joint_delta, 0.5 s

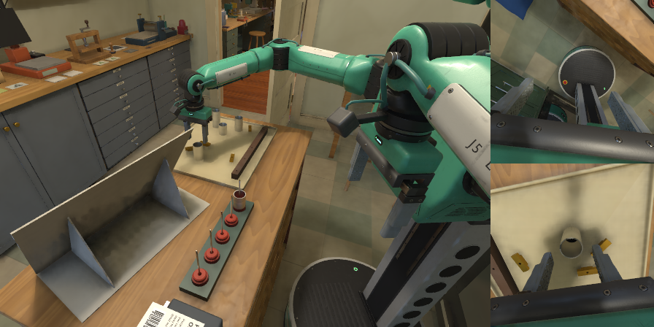R joints 90 51 -96 85 -89 84 -31, 658 -359 96, 0 1 -100, 91 -42 0, 57. L joints 111 54 -73 136 124 -104 88, 332 208 330, 0 0 -100, 0 -100 0, 110. Torso joints 648. Base. Camera 556 487 614, -8 -80 -60, -100 7 3

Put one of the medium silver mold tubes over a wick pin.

R472494494495486472503500 B500500500
